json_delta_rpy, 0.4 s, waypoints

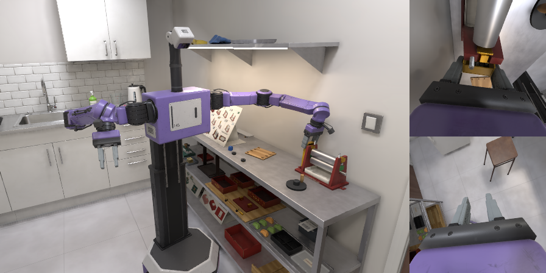R 347 -481 283, 54 -20 -82, -35 -94 0, 37. L 512 555 151, -22 -1 -98, -18 -98 5, 61. Base. Camera 1250 -721 691, -75 57 -33, 60 80 -2

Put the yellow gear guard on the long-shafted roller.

{"right": {"position": {"x": 0.6, "y": -0.1, "z": -0.2}}, "left": {"position": {"x": 0.8, "y": 0.3, "z": -4.4}, "rotation": {"roll": 1.7, "pitch": -0.5, "yaw": -0.5}, "grip": 0.55}}
